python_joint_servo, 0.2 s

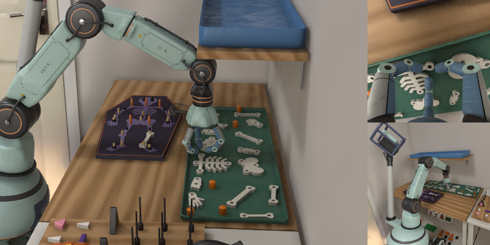R joints 3 19 86 1 61 -47, 538 -23 26, -1 0 -100, 72 69 0, 27, tips 0 -21 133, 19 11 132, -19 11 132. Torso joints 28. Base. Camera 565 -1535 745, -5 92 -38, 100 5 1
arm.servo_j([0.046, 0.326, 1.510, 0.014, 1.066, -0.818])
arm.gripper.move(0.027)
arm.move_thumb(0.000, -0.021, 0.133)
arm.move_index(0.019, 0.011, 0.132)
arm.move_middle(-0.019, 0.011, 0.132)
torso.move(0.028)
base.move(0.000, 0.000, 0.000)

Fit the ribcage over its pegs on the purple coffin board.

arm.servo_j([0.042, 0.332, 1.524, 0.013, 1.045, -0.815])
arm.move_thumb(0.000, -0.022, 0.133)
